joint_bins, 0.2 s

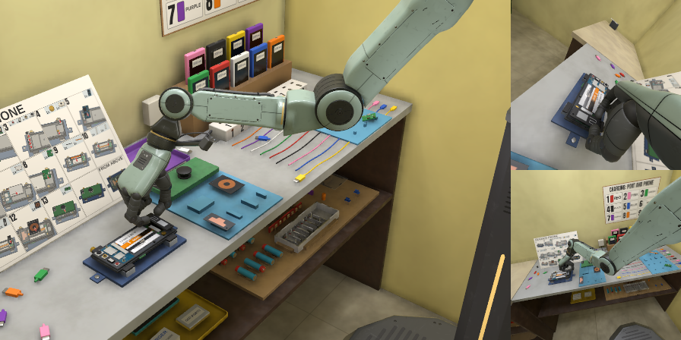R joints -34 30 65 26 -73 -51, 555 435 38, -1 -5 -100, 13 99 -5, 7, tips 22 37 129, 24 72 131, 8 54 76, -13 51 68. Torso joints 682. Camera -282 1248 874, 48 -70 -52, -82 -57 1

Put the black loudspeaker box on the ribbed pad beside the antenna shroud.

128 127 134 127 123 130 0 128 128 128 128 128 128 128 128 128 128 128 128 128
